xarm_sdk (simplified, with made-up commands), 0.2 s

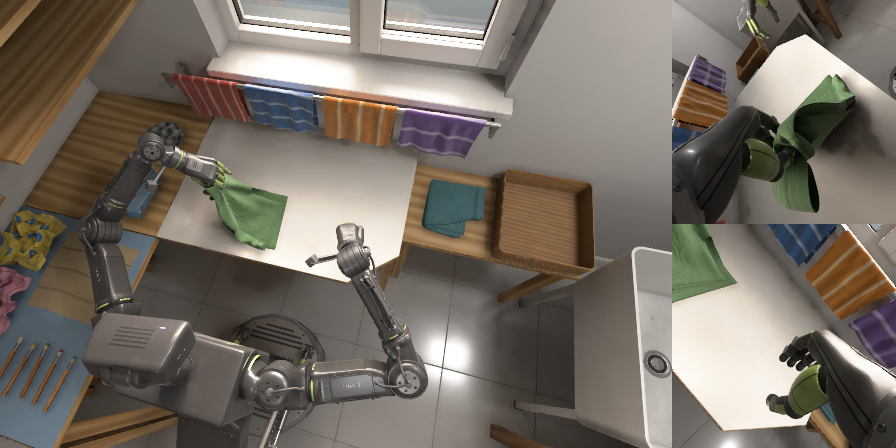R 448 -292 936, 1 1 -100, 94 34 1, 50, tips 15 14 124, 21 79 125, 4 79 125, -12 80 122, -27 82 109. L 549 165 968, 17 2 -99, 0 100 1, 0, tips 22 -46 119, 21 -66 124, 4 -49 126, -12 -47 122, -28 -86 110. Base. Camera 138 -409 1887, 36 16 -92, 25 -97 -7
right.set_servo_cartesian([448.2, -291.8, 936.2, 179.2, -0.4, 109.7])
right.set_gripper_position(444)
right.move_thumb(15.0, 14.1, 124.3)
right.move_index(21.1, 79.3, 125.2)
right.move_middle(4.1, 79.3, 125.2)
right.move_ring(-12.5, 80.0, 121.7)
right.move_little(-27.2, 81.6, 108.8)
left.set_servo_cartesian([548.7, 165.1, 968.3, 179.1, 9.7, -179.9])
left.set_gripper_position(0)
left.move_thumb(22.1, -46.0, 119.0)
left.move_index(20.8, -66.2, 124.4)
left.move_middle(3.6, -48.9, 126.5)
left.move_ring(-12.2, -46.9, 121.9)
left.move_little(-27.8, -86.0, 110.2)
base.move(0.0, 0.0, 0.0)

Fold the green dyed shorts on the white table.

right.set_servo_cartesian([448.1, -291.8, 936.1, 179.2, -0.4, 109.7])
right.move_thumb(15.1, 14.2, 124.3)
right.move_index(21.2, 80.0, 125.5)
right.move_middle(3.6, 79.9, 125.5)
right.move_ring(-12.0, 79.8, 121.6)
right.move_little(-27.1, 81.7, 108.8)
left.set_servo_cartesian([550.0, 149.1, 994.3, 179.6, 9.7, -178.8])
left.move_thumb(20.8, -70.5, 103.6)
left.move_index(20.0, -47.2, 117.8)
left.move_middle(5.5, -34.0, 117.3)
left.move_ring(-12.3, -46.9, 121.9)
left.move_little(-27.7, -87.8, 109.3)
